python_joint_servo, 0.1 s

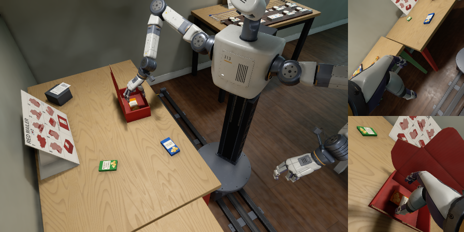R joints 36 110 -78 129 24 -38 94, 337 -501 126, 0 -1 -100, 88 -47 0, 86, tips 15 -4 125, 24 97 125, 7 97 125, -10 40 65, -21 39 59. L joints 39 107 -61 120 125 -38 -55, 368 403 198, 1 0 -100, -65 76 -1, 85, tips 15 4 124, 24 -97 125, 7 -97 125, -10 -41 66, -22 -39 59. Torso joints 752. Base. Camera 1040 347 1041, -55 -44 -71, -61 79 -1
right.servo_j([0.631, 1.923, -1.365, 2.248, 0.413, -0.655, 1.633])
right.gripper.move(0.086)
right.move_thumb(0.015, -0.004, 0.125)
right.move_index(0.024, 0.097, 0.125)
right.move_middle(0.007, 0.097, 0.125)
right.move_ring(-0.010, 0.040, 0.065)
right.move_little(-0.021, 0.039, 0.059)
left.servo_j([0.678, 1.872, -1.061, 2.098, 2.174, -0.656, -0.955])
left.gripper.move(0.085)
left.move_thumb(0.015, 0.004, 0.124)
left.move_index(0.024, -0.097, 0.125)
left.move_middle(0.007, -0.097, 0.125)
left.move_ring(-0.010, -0.041, 0.066)
left.move_little(-0.022, -0.039, 0.059)
torso.move(0.752)
base.move(0.000, 0.000, 0.000)

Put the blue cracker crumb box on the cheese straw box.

right.servo_j([0.640, 1.795, -1.309, 2.348, 0.403, -0.867, 1.642])
right.move_index(0.024, 0.098, 0.125)
right.move_ring(-0.010, 0.040, 0.066)
right.move_little(-0.021, 0.039, 0.058)
left.servo_j([0.679, 1.872, -1.062, 2.097, 2.176, -0.656, -0.957])
left.move_index(0.024, -0.096, 0.126)
left.move_little(-0.021, -0.039, 0.059)
